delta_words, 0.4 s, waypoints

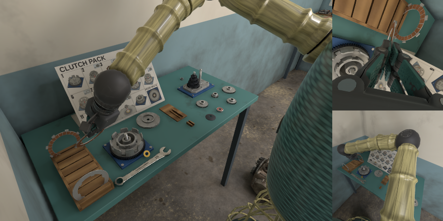R -237 443 486, -46 84 28, -64 -54 55, 2. Base. Camera 597, 0 60 80, 100 1 0

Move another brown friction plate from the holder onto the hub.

R right 94 down 35 away 19 tipaway 19 ccw 8 tipleft 24 close 2 B500500500
